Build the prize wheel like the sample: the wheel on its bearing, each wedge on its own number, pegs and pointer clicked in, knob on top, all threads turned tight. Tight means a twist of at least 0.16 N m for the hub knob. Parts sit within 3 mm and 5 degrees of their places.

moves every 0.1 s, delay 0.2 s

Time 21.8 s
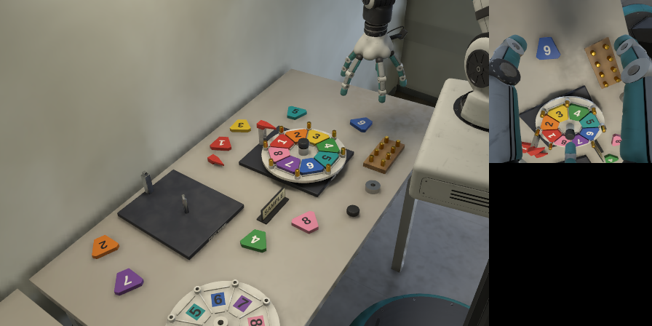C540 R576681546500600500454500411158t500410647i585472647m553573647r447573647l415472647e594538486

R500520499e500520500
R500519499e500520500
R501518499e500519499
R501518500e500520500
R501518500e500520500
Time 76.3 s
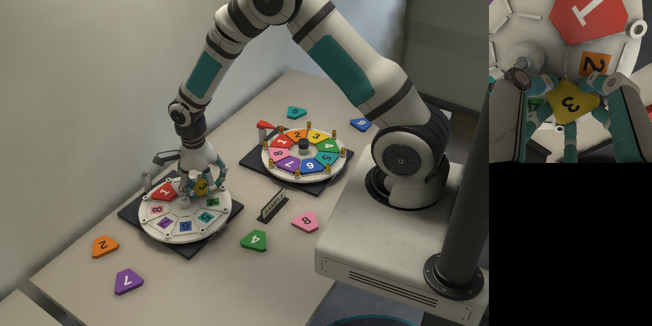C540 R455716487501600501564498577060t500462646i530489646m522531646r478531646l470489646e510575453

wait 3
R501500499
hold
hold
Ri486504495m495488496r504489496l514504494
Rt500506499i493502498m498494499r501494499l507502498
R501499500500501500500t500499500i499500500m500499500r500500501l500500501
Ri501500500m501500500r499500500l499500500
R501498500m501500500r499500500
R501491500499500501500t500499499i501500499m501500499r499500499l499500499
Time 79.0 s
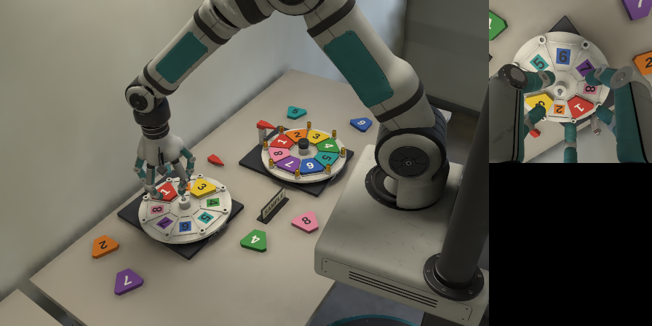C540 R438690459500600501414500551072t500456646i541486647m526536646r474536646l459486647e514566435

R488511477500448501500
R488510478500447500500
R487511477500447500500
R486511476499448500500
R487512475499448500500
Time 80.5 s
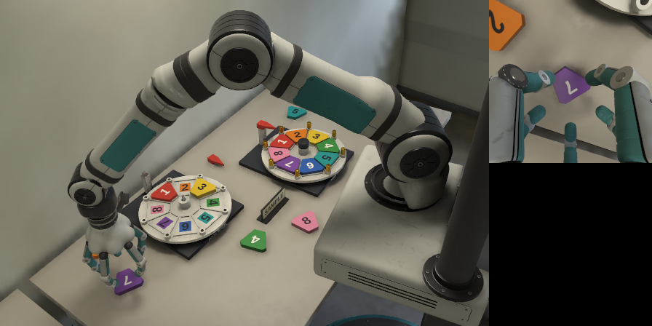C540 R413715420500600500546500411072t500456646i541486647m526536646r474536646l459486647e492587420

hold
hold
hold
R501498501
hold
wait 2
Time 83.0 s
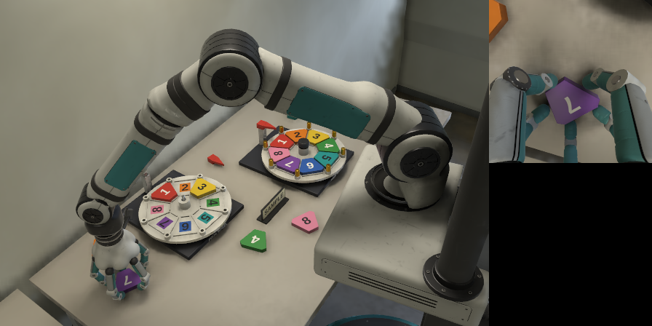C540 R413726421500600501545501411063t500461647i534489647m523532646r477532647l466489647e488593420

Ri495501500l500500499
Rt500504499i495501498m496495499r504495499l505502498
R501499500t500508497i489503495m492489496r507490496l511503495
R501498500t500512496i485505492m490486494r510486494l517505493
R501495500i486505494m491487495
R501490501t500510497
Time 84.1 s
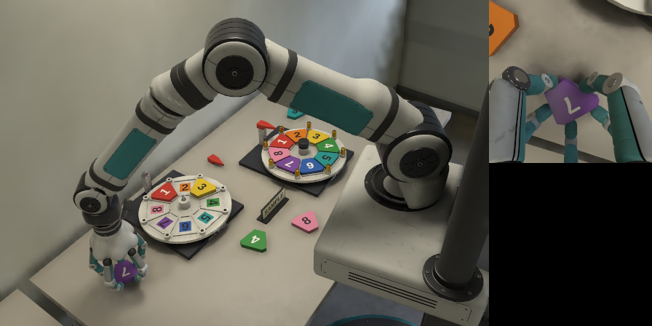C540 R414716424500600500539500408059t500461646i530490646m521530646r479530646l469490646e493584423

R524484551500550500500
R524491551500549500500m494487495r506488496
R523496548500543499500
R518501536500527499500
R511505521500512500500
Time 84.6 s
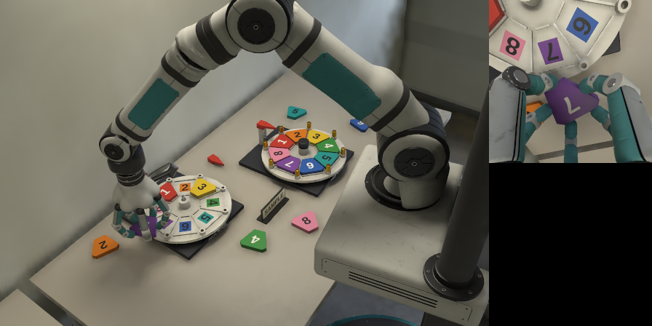C540 R427705449499600500453499412059t500461646i530490646m521530646r479530646l469490646e503575435

R505504509501504500500
hold
Ri486504494r505487495
hold
R501500501
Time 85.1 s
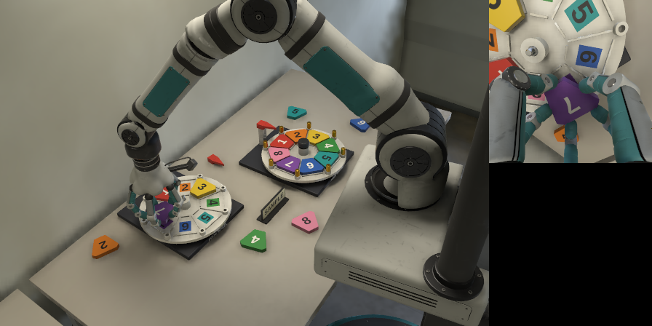C540 R431707457500600500438500422059t500461646i530490646m521530646r479530646l469490646e503575438

R501504501498501501500
R501509500496503503500
R502513500m495487496r505487496
R502513501499501501500
R501510501499500501500
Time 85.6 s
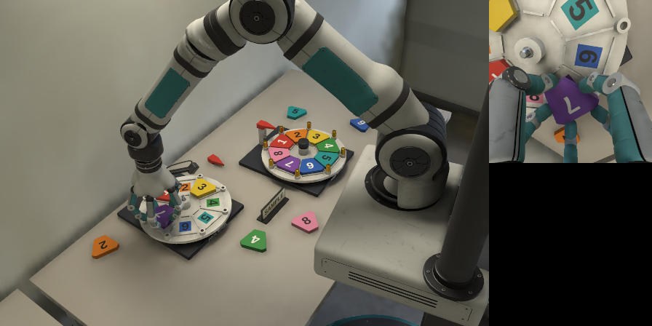C540 R431711457497600497436496423059t500461646i530490646m521530646r479530646l469490646e502577439

R501507501
R503503502499500501500
R504500503
R504499504500500500500
R503500503501500499500
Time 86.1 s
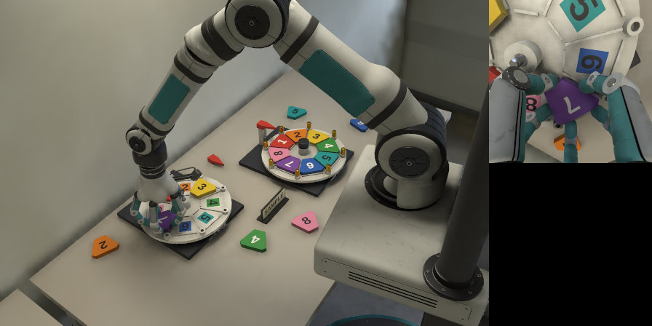C540 R432715458496600495436494424059t500461646i530490646m522530646r479530646l469490646e501578440

R502500502502500498500
R501500501503500498500
Rm495486495r504486496
hold
R502499501501500500500
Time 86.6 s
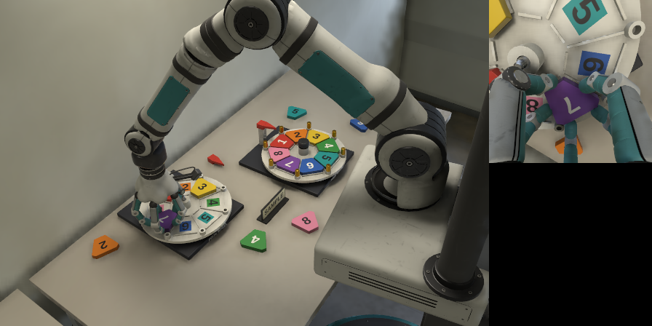C540 R432715459499600498436498424059t500461646i530490646m522530646r479530646l469490646e501579440

hold
hold
R501499500
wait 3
R502499501t500509497i489504495m496488496r504489496l514504494
Rt500504499i495502498m498495498r501495498l506502498
R502499502500501500500t500499500i500499500m500500501r499500500l499500500
R502498501m501500500
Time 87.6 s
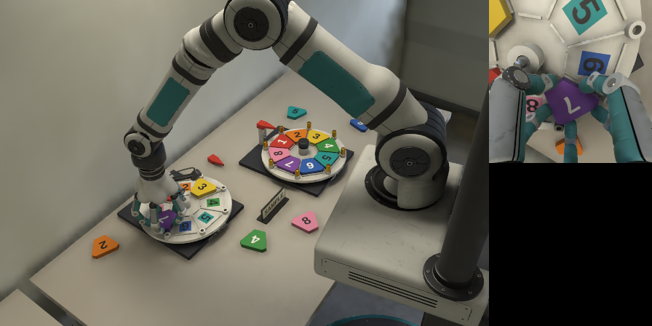C540 R432716459499600499436499424060t500461646i530490646m522530646r478530646l468490646e500579439

R502493501500500499500t500499500i501500500m501500500r499500500
R502488501501499499500t500499500i501500500l500499500
R502485501t500498500i502500500m502501500r498501500l498499500
R504483499t500496500i504499500m503503500r497503500l496499500
R511474498t500497500i506498500l494498500
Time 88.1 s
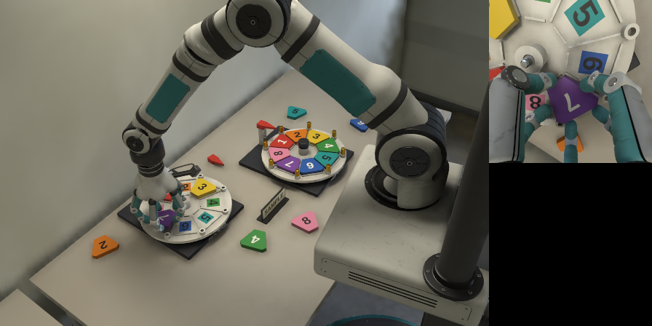C540 R432711459500600500436500424063t500459646i532489646m523531646r477532646l467489646e502577439

R522467497500498500500i508497500m502503500l493498500
R539474494500495500500i507498500
R553488491500492500500r499501500
R559501490500490500500
R559510490500490499500
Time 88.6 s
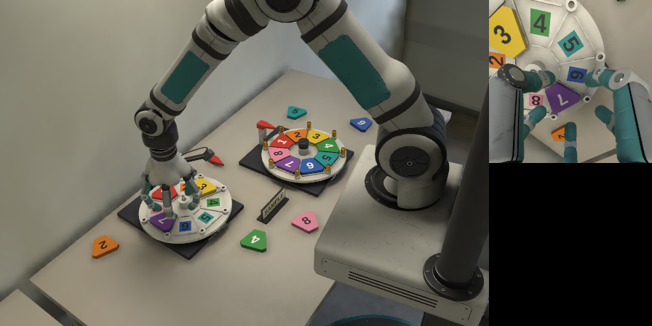C540 R448700455499600500441500419071t500456646i541487646m526535646r475535646l459487646e517563435

R558515490500490499500
R557517490499490500500
R555519491499491500500
R549520492500492499500
R534518495
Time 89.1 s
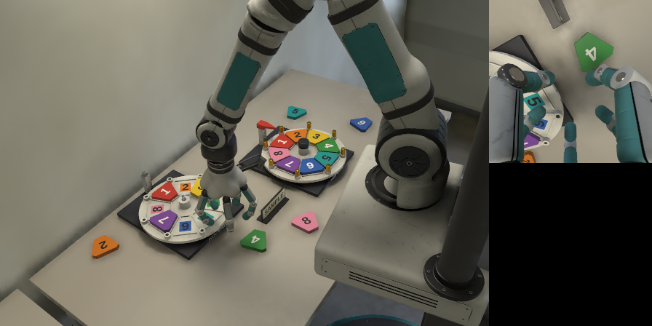C540 R480708449499600500457499409072t500456646i541486646m526535646r474535646l458487646e528557433

R518514497500498500500
R508507499
hold
hold
hold
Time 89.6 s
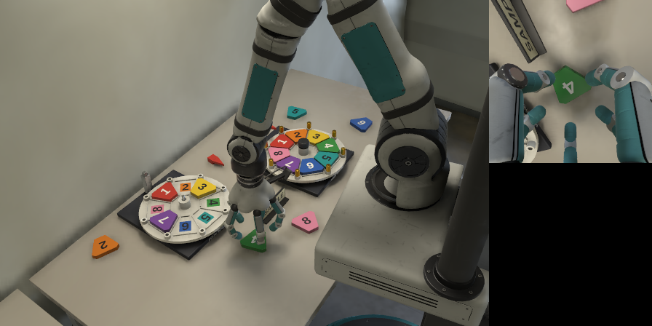C540 R489714447500600500462500408072t500456646i541486646m526535646r474536646l458487646e527558434

R500505501
R500511501
R500519501
R501524501
R502520501
R501513500
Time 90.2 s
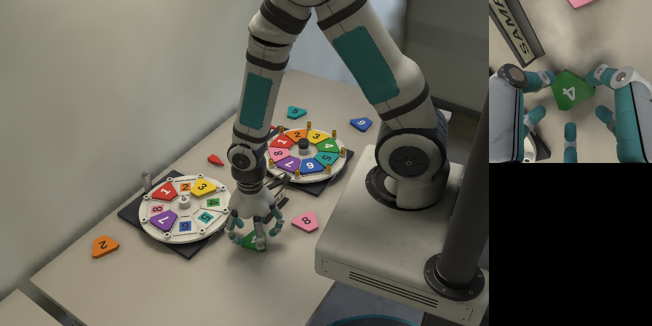C540 R489722447500600500462500408072t500456646i541486646m526535646r474536646l458487646e519563437

R501506500
hold
hold
hold
Rt500502500i497501500m498498500r502497500l503501500
R501499501500501500500t500504500i496502500m497496500r503496500l504501500
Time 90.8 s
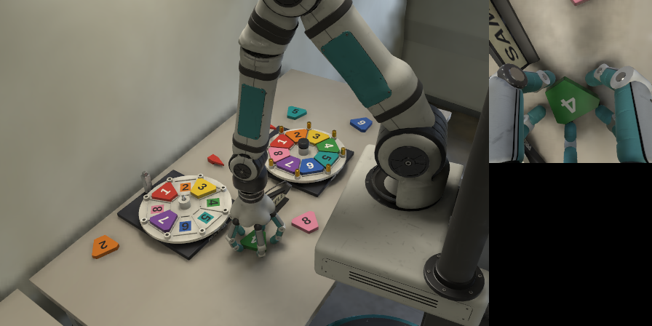C540 R489726447500600500462500408072t500456646i541486646m526535646r474535646l458487646e515565438

Ri496502500l504501500
Rt500503500i496501500m497496500r503496500l504501500
R501499500t500504500i496501500m497496500r503496500l504501500
Rt500499500i496501500m499499500r503496500l504501500
Ri496501500r500501500l504502500
Rt500499500i496501500m500501500l504502500
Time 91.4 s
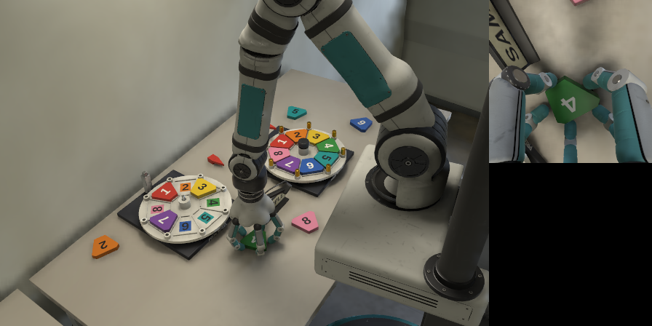C540 R489726447500600500461500408062t500460646i535488646m523531647r477531647l464488646e515565438

Ri496501500l504502500
Ri500501500l504501500
Rt500502500i497501499m498496499r502496499l503500499
Rt500506499i491503497m494491497r506491497l508502497
R501496500t500510497i485504494m491486495r509486495l514504494
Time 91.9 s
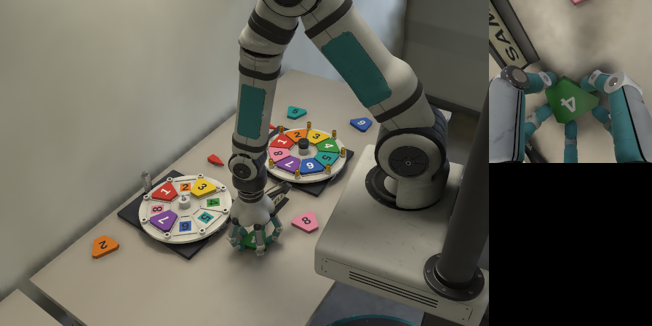C540 R489726447500600500461500408063t500459646i533490647m522531647r478532647l468490647e515565438

R501491501500499500500t500510497i484505494m491487495r509487495l515505494
R501481502i485505494
R499473503500503500500t500510497m493489495r507489495
R496470506500520500500
R493473508500537500500
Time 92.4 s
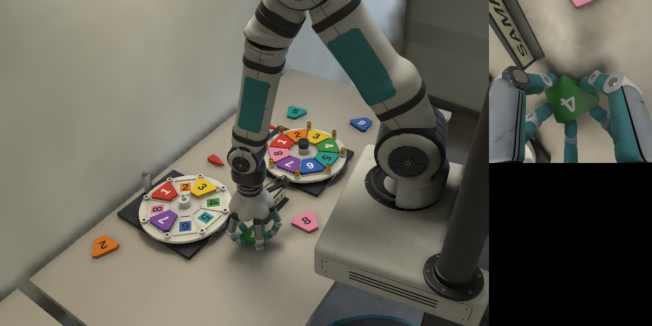C540 R488718448500600500460500408058t500460646i531490646m520529646r480529646l469490646e522560436

R492480509500546500500
R493486508500549500500
R493490509500550500500
R493491509500550500500
R492492509500549500500m494488495r506489496
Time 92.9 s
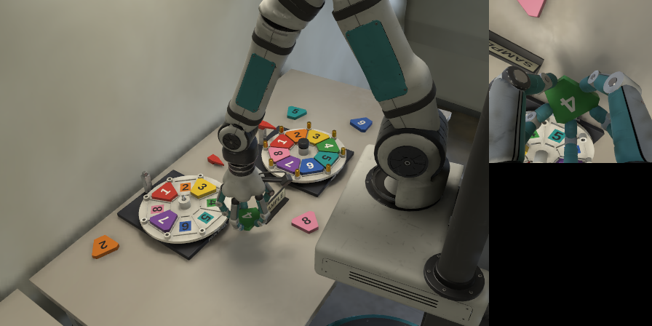C540 R484708452500600500405500469058t500460646i531490646m520529646r480529646l469490646e530556434

R492494510500549500500
R492495510500550501500
R492496510500550501500
R491496511500549500500
R491497511500549500500
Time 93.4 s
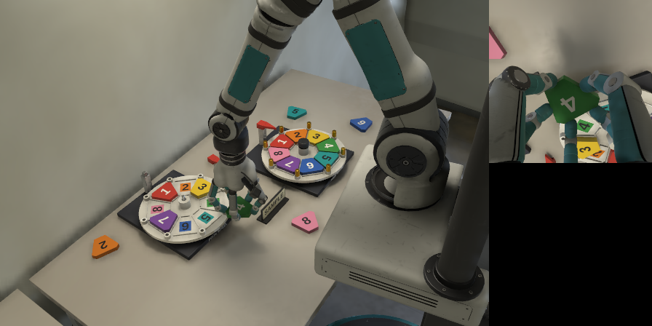C540 R479705457500600500420500559058t500460646i531489646m520529646r480529646l469490646e530557436

R491498510500550501500m495488496r505488496
R491498510500550501500
R491498511500550500500
R492498511500550500500
R491499511500549501500
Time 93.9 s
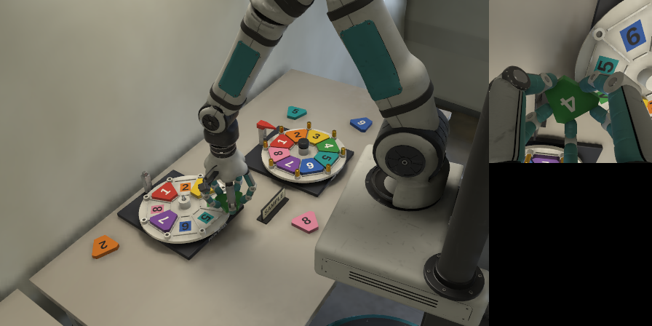C540 R474705463500600500502500600058t500460646i531489646m520529646r479529646l469490646e527558439

R491499511500549501500
R491499511500550500500
R491500511500550500500
R490501512500548500500
R489501513500543501500
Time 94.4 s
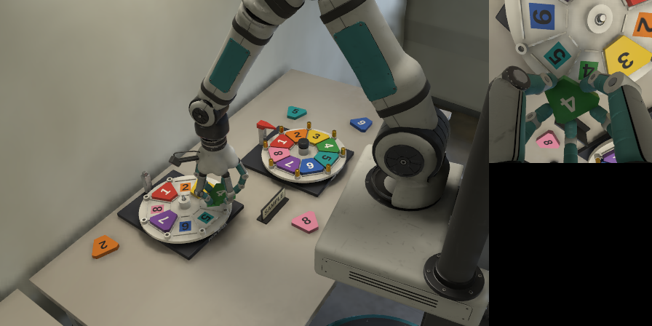C540 R468705470500600500583500556058t500460646i531489646m520529646r479529646l469490646e524561442

R490505511500530501500
R492507509500517500500
R496504505500508500500
R500500502m496487495r504487495l514504494
R502499500
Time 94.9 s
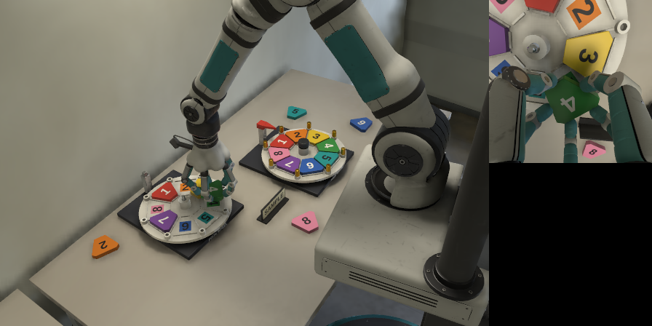C540 R463707475500600500600500510058t500460646i531489646m520529646r479529646l469490646e519565445

hold
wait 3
R501500500
hold
hold
hold
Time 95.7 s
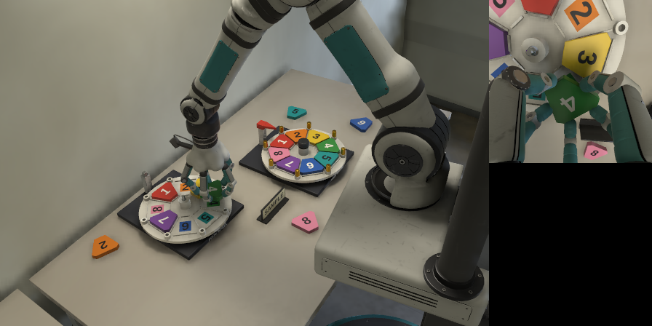C540 R463707475500600500600500510058t500460646i531489646m520528646r479528646l469489646e519565445

Ri505498501m498492498r503492498l496499501
Ri506498502l494498502
Ri506498502l494498502
Rt500511496i507498501m497492497l493498501
Ri507498501r503492497l493498501
Ri507498501l493498501
Ri507498501l493498501
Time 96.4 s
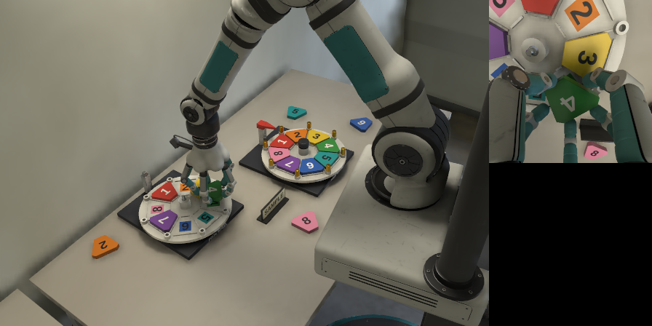C540 R463707475500600500600500510058t500459646i539487648m521528646r479528646l462487648e519565445

Ri507498501l493498501
Ri507498501l493498501
Ri507498500l493498500
hold
hold
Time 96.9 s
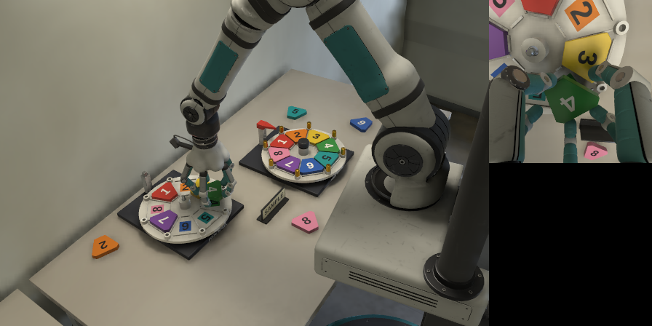C540 R463707475500600500600500510058t500459646i549484650m521528646r479528646l452484650e519565445

Ri503499499l496499499
Ri507498500l493498500
Ri507498500l493498500
Ri507498500l493498500
Ri507498499l493498499
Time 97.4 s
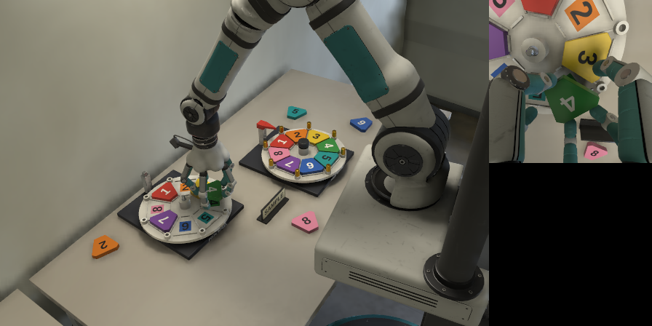C540 R463707475500600500600500510058t500459646i557481649m521528646r479528646l443481649e519565445

Ri507498499l493498499
Ri507498499l493498499
Ri507498499l493498499
Ri507498499l493498499
Ri507498499l493498499
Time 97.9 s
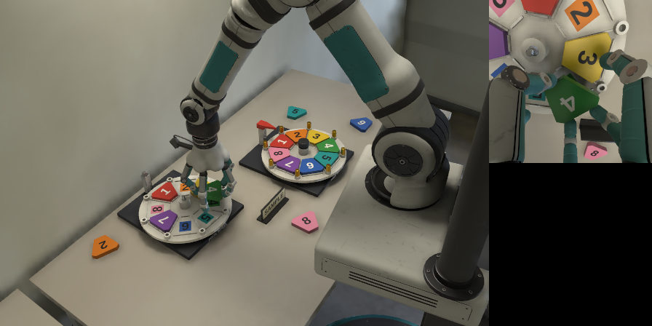C540 R463707475500600500600500510058t500459646i567478648m521528646r479528646l434478648e519565445

hold
hold
Ri503499499l497499499
R501499500500501500500t500507498i503499499m498495498r502495498l497499499
Ri503499499l497499499
Ri503499499l497499499
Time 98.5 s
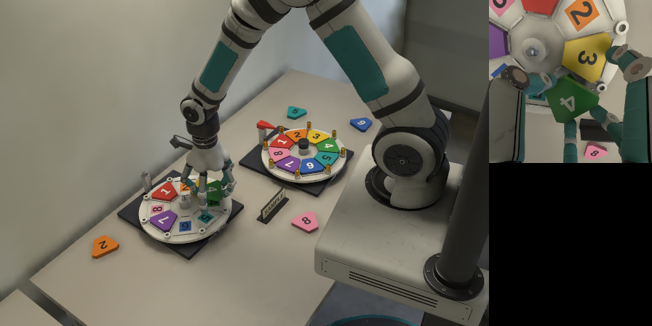C540 R463707475500600500600500510058t500459646i574476647m521528646r479528646l426476647e519565445

Ri503499499l497499499
Ri503499499l497499499
Rt500504499i499500501m499497499r501497499l501500501
Ri503499499l497499499
hold
Ri503499499l497499499
Ri503499499l497499499
Rt500504499i503499499m499498499r501498499l497499499
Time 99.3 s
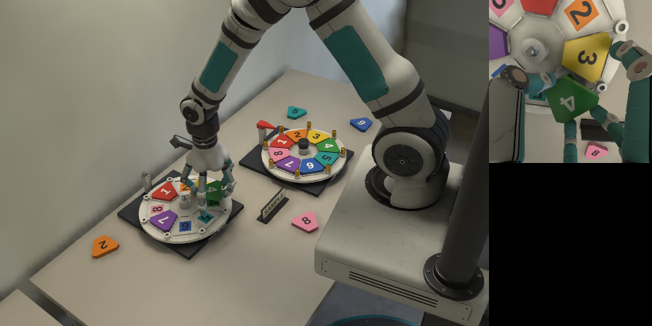C540 R463707475500600500600500509059t500458646i580474645m521529646r479529646l420474645e519565445

Ri503499499l497499499
Ri503499499l497499499
Ri503499499l497499499
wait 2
Ri503499499
Rl497499499
Ri503499499
Ri503499499l497499499
Ri503499499l497499499
Ri503499499l497499499
Ri503499499l497499499
Ri503499499l497499499
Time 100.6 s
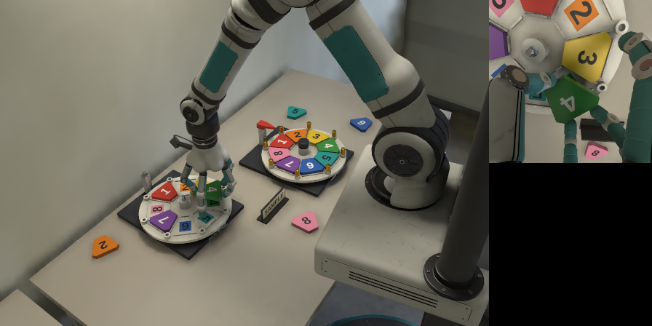C540 R463707475500600500600500509059t500458646i591470642m521529646r479529646l410471642e519565445

hold
hold
Ri503499498l497499498
hold
hold
Ri503499498l497499498
hold
Ri503499498l497499498
Ri503499498l497499498
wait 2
Ri503499498l498500499
hold
Ri503499498l498499499
Ri503499498l498499499
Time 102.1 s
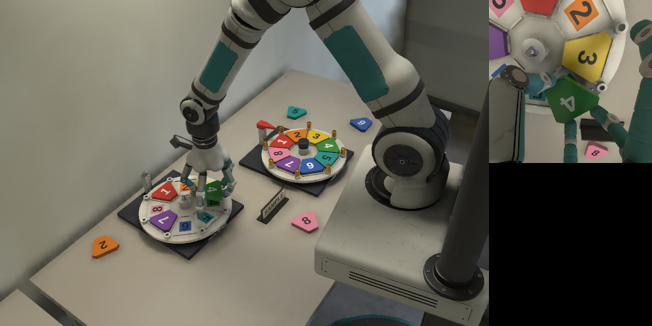C540 R463707475500600500600500509059t500458646i601467635m521529646r479529646l401468636e519565445

hold
Rl498499499
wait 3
R502505501501499497500
R503510501501499495500
R502513500501500496500
R501513500500500498500
R501510500500500499500
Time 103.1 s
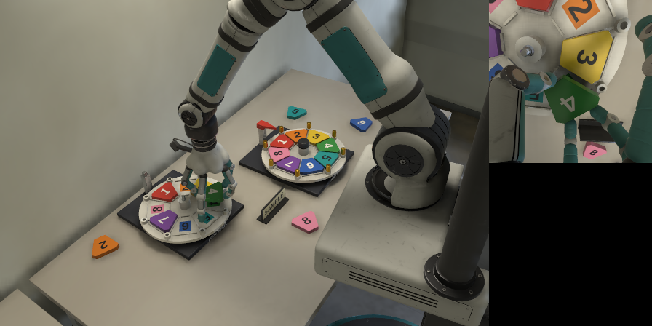C540 R464711475505600501599495510059t500458646i603467634m521529646r479529646l399467635e516568446

R501507500500500499500
R499503500
R498501500
R497500500
R497500500500500501500
